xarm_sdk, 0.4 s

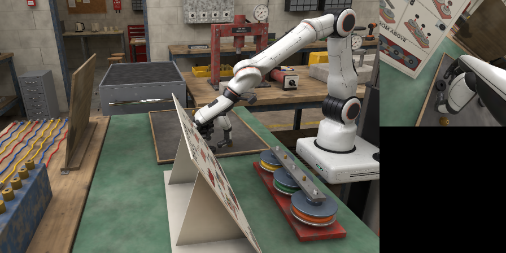R 654 147 26, -1 0 -100, 100 -3 -1, 30, tips 23 31 155, 23 102 157, 9 62 105, -14 57 94, -31 55 84. Base. Camera 854 1090 501, -12 -92 -37, -99 14 -3
arm.set_servo_cartesian([654.2, 147.1, 25.7, -179.2, 0.2, 88.1])
arm.set_gripper_position(184)
arm.move_thumb(22.6, 31.1, 155.3)
arm.move_index(23.0, 102.0, 157.0)
arm.move_middle(8.8, 61.9, 105.1)
arm.move_ring(-13.9, 56.8, 93.7)
arm.move_little(-30.6, 55.3, 84.3)
base.move(0.0, 0.0, 0.0)

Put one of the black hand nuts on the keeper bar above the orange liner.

arm.set_servo_cartesian([655.4, 148.1, 8.7, -179.6, 0.1, 88.2])
arm.set_gripper_position(140)
arm.move_thumb(24.1, 34.9, 154.9)
arm.move_index(23.6, 99.0, 156.2)
arm.move_middle(8.8, 61.9, 106.1)
arm.move_ring(-13.9, 57.8, 93.7)
arm.move_little(-29.5, 55.3, 84.3)
base.move(0.1, 0.0, 0.0)
